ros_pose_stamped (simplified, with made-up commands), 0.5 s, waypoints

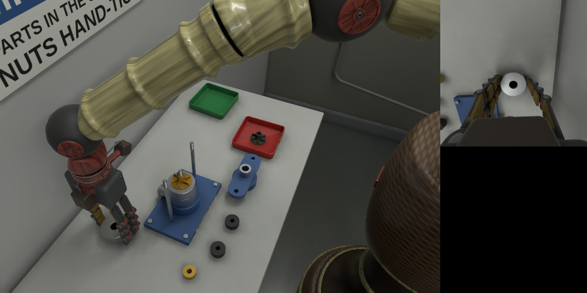R 624 515 27, 1 1 -100, 98 17 1, 64. Camera 229 692 670, 39 -56 -73, -82 -57 0
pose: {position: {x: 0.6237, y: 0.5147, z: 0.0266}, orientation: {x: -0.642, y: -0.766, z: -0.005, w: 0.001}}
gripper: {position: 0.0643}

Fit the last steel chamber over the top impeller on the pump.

pose: {position: {x: 0.6239, y: 0.5139, z: 0.0274}, orientation: {x: -0.642, y: -0.766, z: -0.005, w: 0.001}}
gripper: {position: 0.0529}
